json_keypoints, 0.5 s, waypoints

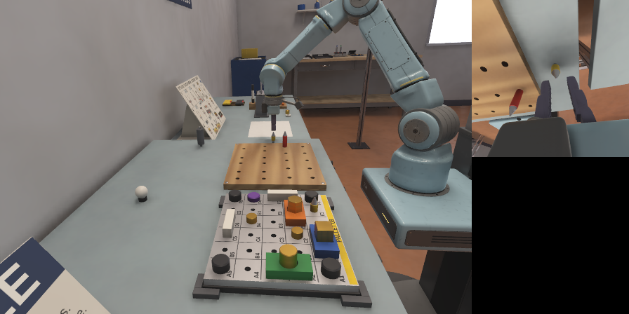R 483 -213 49, 0 0 -100, -1 -100 0, 24. Base. Camera 489 820 359, 13 -92 -38, -99 -12 -5
{"arm": {"points": [483.2, -213.1, 168.6, 482.8, -191.3, 48.5, 482.6, -235.7, 48.6]}, "base": [0.0, 0.0, 0.000]}

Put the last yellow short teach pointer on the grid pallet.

{"arm": {"points": [482.0, -216.9, 127.7, 482.5, -195.0, 7.6, 482.3, -239.4, 7.8]}, "base": [0.0, -0.1, 0.000]}
